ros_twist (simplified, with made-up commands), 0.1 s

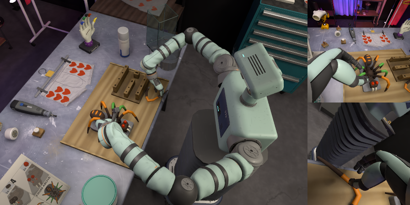R 347 -277 1027, 2 1 -100, -62 79 -1, 23, tips 13 22 104, 20 57 105, 5 57 105. L 553 70 1303, -33 -65 -68, -94 13 33, 12, tips 13 -22 105, 13 -57 105, 5 -37 62. Base. Camera 401 546 2173, -2 -55 -83, -100 -3 5

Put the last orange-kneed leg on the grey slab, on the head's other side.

right_twist: {linear: {x: -0.002, y: 0.004, z: -0.023}, angular: {x: 0.00, y: 0.00, z: 0.00}}
right_gripper: {position: 0.022}
right_thumb: {thumb_x: 0.000, thumb_y: 0.000, thumb_z: 0.000}
right_index: {index_x: 0.000, index_y: 0.000, index_z: 0.000}
right_middle: {middle_x: 0.000, middle_y: 0.000, middle_z: 0.000}
left_twist: {linear: {x: -0.003, y: 0.003, z: 0.004}, angular: {x: 0.00, y: 0.00, z: 0.00}}
left_gripper: {position: 0.012}
left_thumb: {thumb_x: 0.000, thumb_y: 0.000, thumb_z: 0.000}
left_index: {index_x: 0.000, index_y: 0.000, index_z: 0.000}
left_middle: {middle_x: 0.000, middle_y: 0.000, middle_z: 0.000}
cmd_vel: {linear: {x: 0.000, y: 0.000}, angular: {z: 0.00}}
